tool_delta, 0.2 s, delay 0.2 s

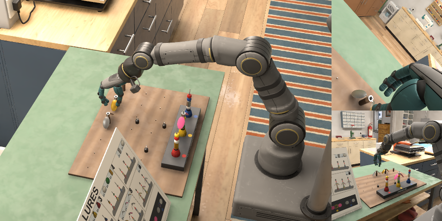R -139 1130 1277, 1 100 0, -97 1 23, 23, tips 13 21 105, 20 57 106, 6 57 106. Base. Camera 1232, 2 67 74, 100 -3 0

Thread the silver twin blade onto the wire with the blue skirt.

R499516506499500500499t500501500i500500500
